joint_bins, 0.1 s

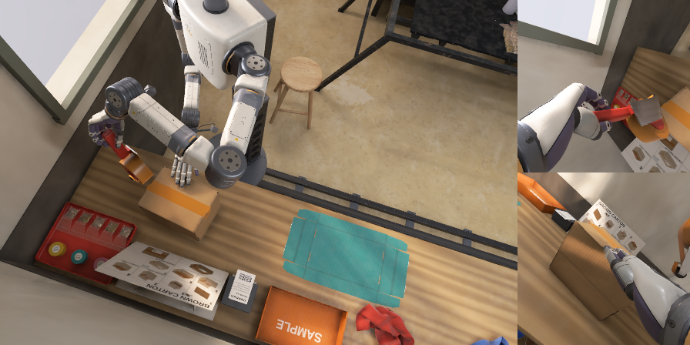R joints -4 0 -55 100 -15 -40 13, 346 184 944, 25 26 -93, 65 67 36, 29, tips 55 104 75, 27 143 97, 4 153 102, -18 145 97, -40 123 85. L joints 96 42 -77 115 76 -80 -8, 529 122 1314, 36 37 -85, -35 90 25, 16, tips 13 -30 124, 24 -60 126, 5 -62 126, -12 -49 119, -27 -56 109. Torso joints 906. Base. Camera 510 734 2241, -28 -26 -92, -79 61 6

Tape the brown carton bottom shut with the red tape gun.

128 128 128 128 128 128 128 38 128 128 128 128 128 128 128 128 128 128 128 128 128 128 128 131 116 121 117 131 117 130 3 128 128 128 128 127 128 128 128 128 128 127 129 128 128 128 128 128 128 128
